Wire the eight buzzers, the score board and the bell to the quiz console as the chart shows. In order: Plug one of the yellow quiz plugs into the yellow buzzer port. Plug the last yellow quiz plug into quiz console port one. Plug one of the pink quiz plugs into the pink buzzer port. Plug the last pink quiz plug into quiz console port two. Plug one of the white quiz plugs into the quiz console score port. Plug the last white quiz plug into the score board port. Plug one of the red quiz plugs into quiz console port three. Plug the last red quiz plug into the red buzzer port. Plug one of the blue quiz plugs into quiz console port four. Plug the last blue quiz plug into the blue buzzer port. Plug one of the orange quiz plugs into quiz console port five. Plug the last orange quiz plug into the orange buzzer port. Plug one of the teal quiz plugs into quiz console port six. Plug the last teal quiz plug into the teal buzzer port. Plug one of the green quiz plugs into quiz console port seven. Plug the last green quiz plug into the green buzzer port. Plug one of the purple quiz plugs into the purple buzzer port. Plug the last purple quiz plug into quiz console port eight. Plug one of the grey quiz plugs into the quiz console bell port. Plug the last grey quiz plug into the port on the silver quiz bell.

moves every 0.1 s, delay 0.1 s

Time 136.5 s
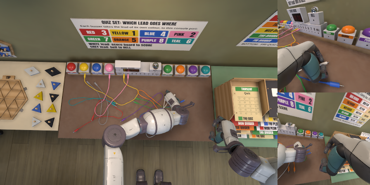C578 R600721246479598503543506590010t524537633i526580636m509554592e701669163 L571808307530590532573499432001t525458630i527427632m509447589e473722236

Lt500495500i501504500m500500496
Lt500495500i501504500m500500496
L500501500t499495499m500500496
Lt499494499i500505499m500500496
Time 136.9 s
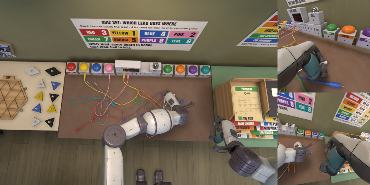C578 R600720246479598503543506590010t524537633i526580636m509554592e701669163 L571808307530590532573500432000t525455631i528429633m509446583e472722236

Lt500494498i501506498m500500496
Lt500493498m500499497
Li501507497
Lm500498499
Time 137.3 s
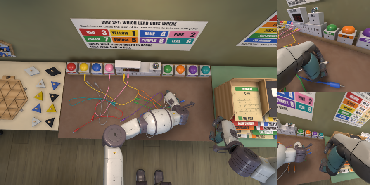C578 R600720246479598503543506590010t524537633i526580636m509554592e701669163 L571808307530590532573500432000t525455631i527429634m509445579e472722236

Lt500491497i501509496
Lt501488495i502512494
Lt501487494
Li502513493
Lt501487494
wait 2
